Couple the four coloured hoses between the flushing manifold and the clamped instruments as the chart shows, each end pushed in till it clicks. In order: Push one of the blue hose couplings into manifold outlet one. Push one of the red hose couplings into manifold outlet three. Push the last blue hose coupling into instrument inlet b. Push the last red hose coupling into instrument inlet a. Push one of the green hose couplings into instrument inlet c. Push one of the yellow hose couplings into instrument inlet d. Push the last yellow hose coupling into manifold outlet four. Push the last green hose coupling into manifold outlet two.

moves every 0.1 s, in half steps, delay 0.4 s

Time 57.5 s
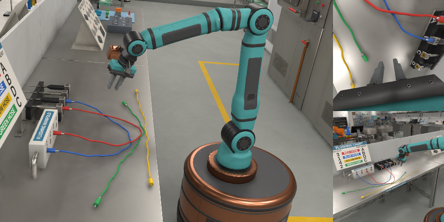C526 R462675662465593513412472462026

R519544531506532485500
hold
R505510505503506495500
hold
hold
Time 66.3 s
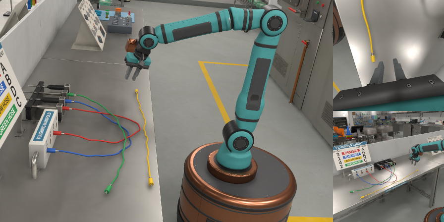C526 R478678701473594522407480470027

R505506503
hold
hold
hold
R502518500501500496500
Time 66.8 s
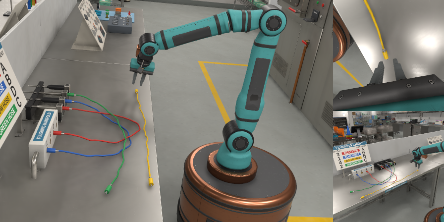C526 R484685706483594528402486487027

R502540502503502491500
R502554502502502489500
R502554502500502490500
R502538500
R502522500
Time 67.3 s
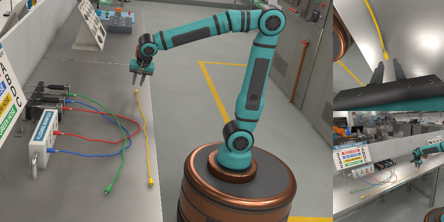C526 R484688706485594529402489487027

R502508500
hold
hold
R502498500500500500474
hold
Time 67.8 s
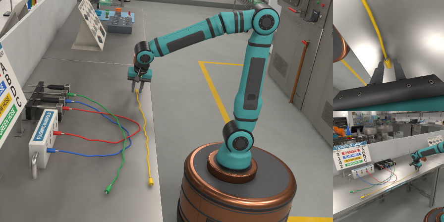C526 R484696706490595529401493488027

hold
hold
hold
hold
R489474492501490504500
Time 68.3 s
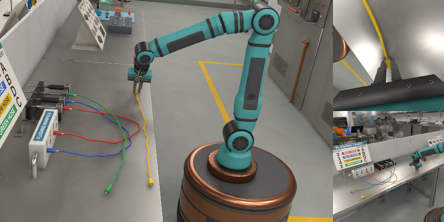C526 R484696706490595529401493488013

R473454482497478509500
R448440468494460513500
R430442456490446516500
R413452447490434516500
R402464443490428512500
R395476440495424505500
R393484438500424500500
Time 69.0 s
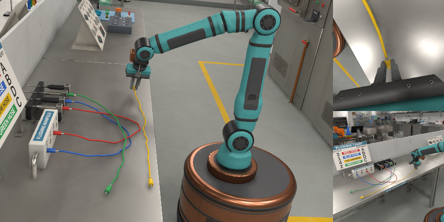C526 R477689702480595524405488470013

R393490436506424497500
R395492436510426496500
R395496438514426496500
R395500438516426498500
R395504440518426497500
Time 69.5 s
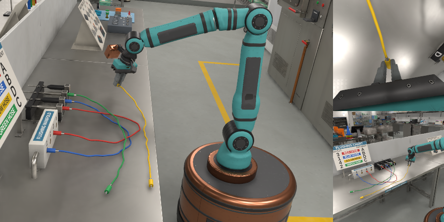C526 R456684690469595508433485427013

R396508444516426499500
R397510453514430500500
R403508465508438501500
R418504479504458501500
R437502488
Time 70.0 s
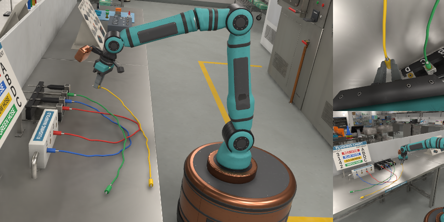C526 R434684677470595503479496402013

R463500494
hold
hold
R502496500
hold
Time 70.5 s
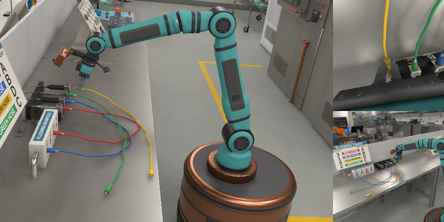C526 R418686673470595498507500400013

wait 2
R498496498
R492496499502498498500
R488496498
R488498498
R488496498
R486496498
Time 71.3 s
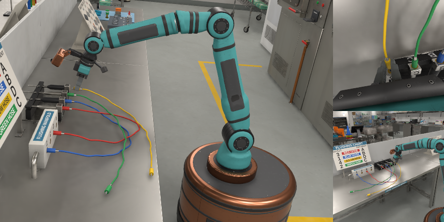C526 R417685672469595498508500400013

R486498498
R484498499
R484498499
R484498499
R486498498499500504500
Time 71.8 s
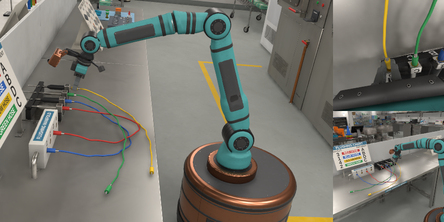C526 R414685672471596498508501400013

hold
R498498500
R502498500
hold
hold
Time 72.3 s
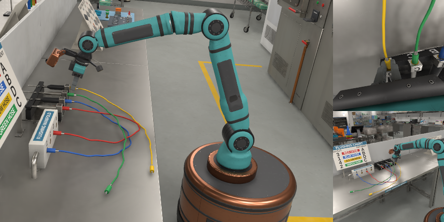C526 R413685672472596498508500400013

hold
R504496499
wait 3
R506496499500500500513
R504496499
hold
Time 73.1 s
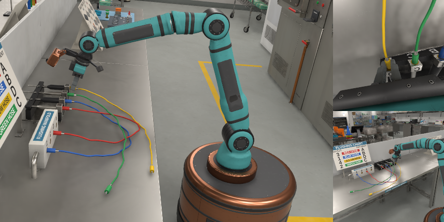C526 R413685672470595498508500400013

hold
hold
R502498500
R504494499
R517478495
R536458484500498502500
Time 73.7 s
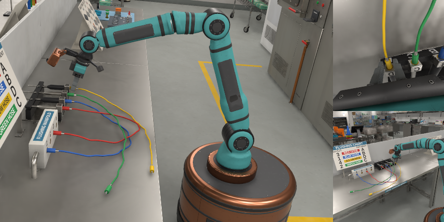C526 R413685672470595498508500400026

R564440459500486502500
R586436432500472502500
R602444405501462504500
R610456388501458504500
R610470377503456504500
R609480371503454504500
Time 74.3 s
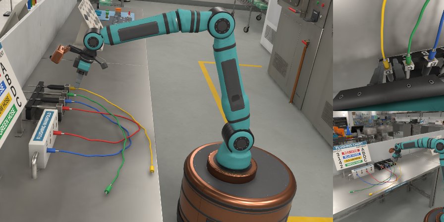C526 R421678667470595496514500401026

R609488367503454504500
R606494366503454504500
R606498364502456502500
R604500362502454502500
R602500361502454502500
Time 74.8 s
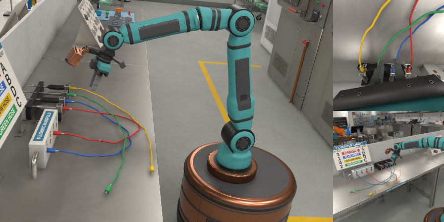C526 R443672643469594488544503410026

R602502361502454502500
R599504359502454502500
R597504359500454500500
R595506357500454500500
R595508356498454498500
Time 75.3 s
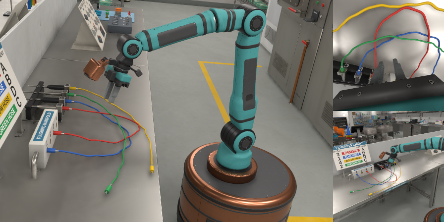C526 R464672615472594482570507429026

R592510354498454498500
R590512354497454496500
R588514352495454497500
R588518352495456495500
R584520355495456493500
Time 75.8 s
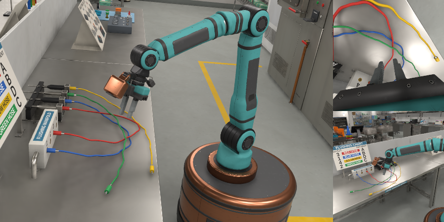C526 R483674586479594475589508455026

R581524362496458490500
R572530377496460490500
R563534397497466492500
R547538426497474492500
R530538449497482494500
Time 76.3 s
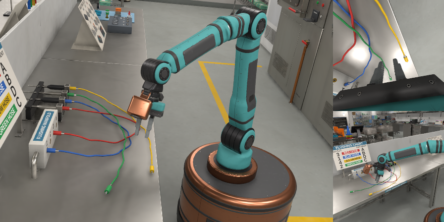C526 R500677556491594468599505484026

R516528473
R508514489500494498500
hold
hold
hold
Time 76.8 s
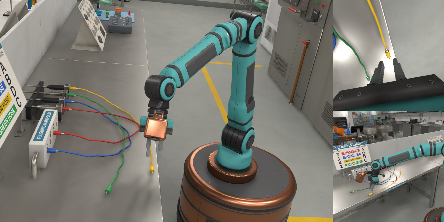C526 R509685540501594467600500502026

hold
hold
R499498504
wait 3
R498516500498500500500
R496536501
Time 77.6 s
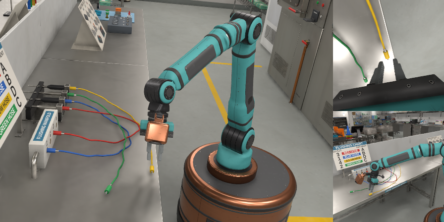C526 R510686540501594467600500504026

R496552499
R496552501498498500500
R500538500
R500520502
hold
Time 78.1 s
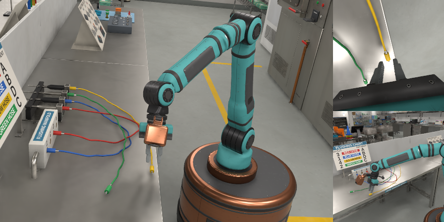C526 R509691540501594466600500504026

hold
hold
R500498502500500500474
hold
hold
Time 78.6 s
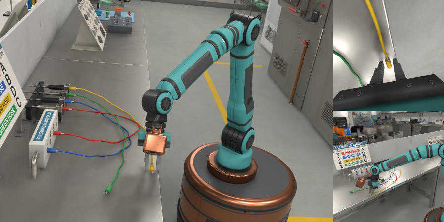C526 R509696540502594466600500505026

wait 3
R491474507500506502500
R478450516501516504500
R452426532499534506500
R429416548499550508500
R402424562501562508500
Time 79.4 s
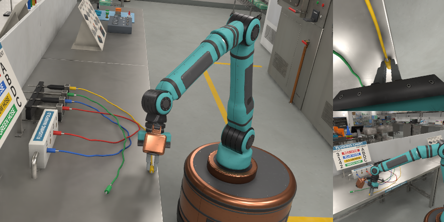C526 R508696540501594466600500504014

R384440573503568506500
R373458579501570504500
R369472581500570500500
R367482584498570498500
R367490584495570495500
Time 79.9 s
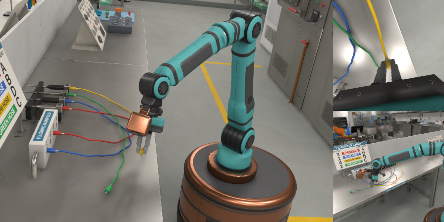C526 R493682549487594468596504471014

R367496584495570495500
R367500584493570495500
R367508584495572497500
R367518584496572499500
R372528575500568500500
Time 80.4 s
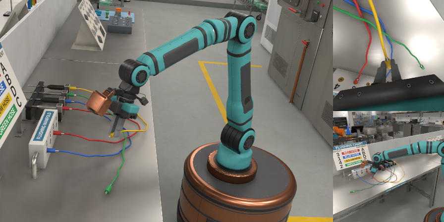C526 R467678565476594476570500429014

R378536564502564502500
R390532546504556501500
R403524529507546503500
R424514516505530503500
R444506507
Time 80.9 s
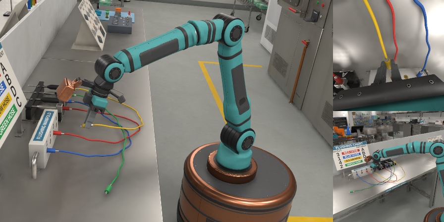C526 R440682581469594487528497404014

R468500501
hold
R496496501500500500500
hold
R500498502
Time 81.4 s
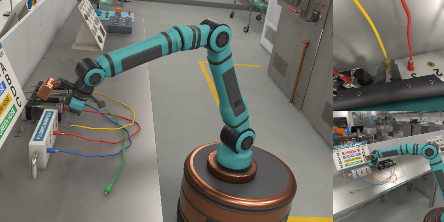C526 R425686584466594497508499400014

hold
R498498500
R494498499
R490498500
R486498500
R486498500
R484498501
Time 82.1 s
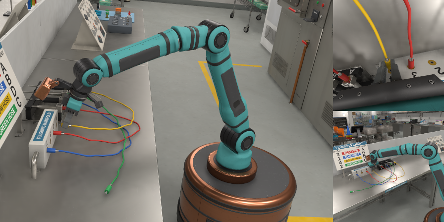C526 R424686584466594497508500400014

R484496501
R482498499
R482498499
R482500499500498502500
hold
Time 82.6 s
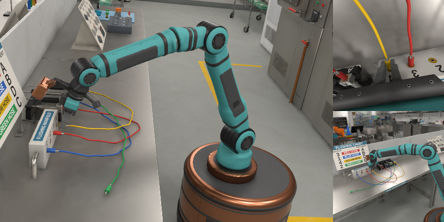C526 R421686584466594497507500400014

hold
R494500501
R498500500
R502500500
hold
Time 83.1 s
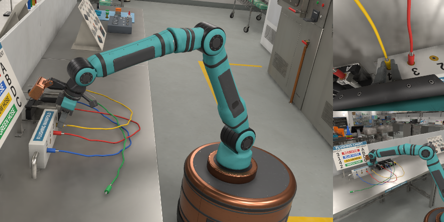C526 R419686584467594498508500400014

hold
R500498502
hold
hold
hold
R502498502
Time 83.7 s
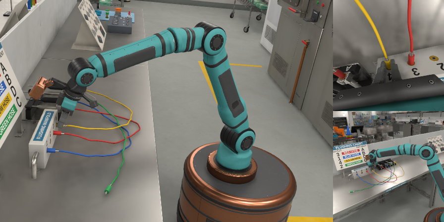C526 R419686584466594497508500400014

hold
hold
R502498502500500500513
hold
R500498502
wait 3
R510486498
R526466496500498500500
R551442480498486500500
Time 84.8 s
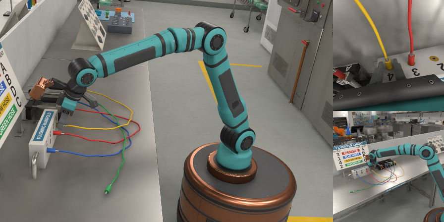C526 R419686584466594497508500400027

R580428453494468501500
R601432423492452501500
R611448395494442503500
R613466379496436503500
R611482367498434502500
R608494362503434504500
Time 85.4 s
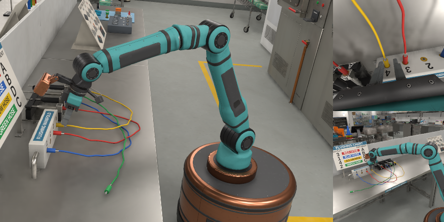C526 R428677579466594493518499402027

R603500356503434504500
R598506353505434505500
R592512350503434504500
R586520349503436504500
R578524350500436502500
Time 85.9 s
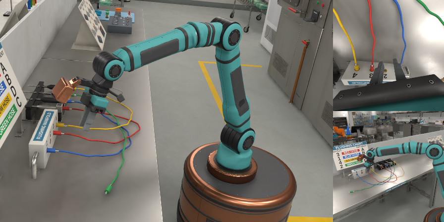C526 R450672554471593478559499419027

R569532360498440498500
R560540377497446496500
R546546406497456494500
R530548436497468494500
R519542465497478494500
